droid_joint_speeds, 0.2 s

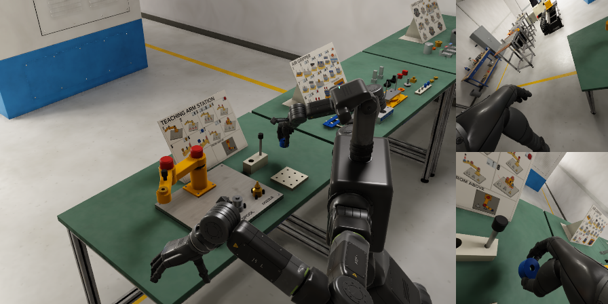R joints 78 106 -95 109 -132 60 -99, 296 -635 109, 1 -1 -100, 48 -88 1, 35, tips 15 19 124, 24 69 125, 6 70 125, -10 42 56, -22 42 51. L joints 5 99 25 100 96 -80 14, 400 477 383, 0 0 -100, -100 1 0, 96, tips 15 12 123, 21 -106 124, 4 -106 125, -13 -107 122, -28 -104 102. Torso joints 322. Base. Camera 83 1227 1234, 21 -82 -53, -97 -23 -3

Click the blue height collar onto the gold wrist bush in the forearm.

[0.06, -0.09, 0.20, 0.60, -0.04, 0.44, 0.09, 0.79, 0.000, 0.000, 0.000, 0.000, 0.000, 0.000, 0.000, 0.000, 0.000, 0.000, 0.000, 0.000, 0.000, 0.000, 0.000, 0.00, 0.03, 0.01, -0.02, 0.03, -0.01, -0.01, 0.00, 0.000, 0.000, 0.000, 0.000, 0.000, 0.000, 0.000, 0.000, 0.000, 0.000, 0.000, 0.000, 0.000, 0.000, 0.000, -0.011, 0.000, 0.000, 0.00]
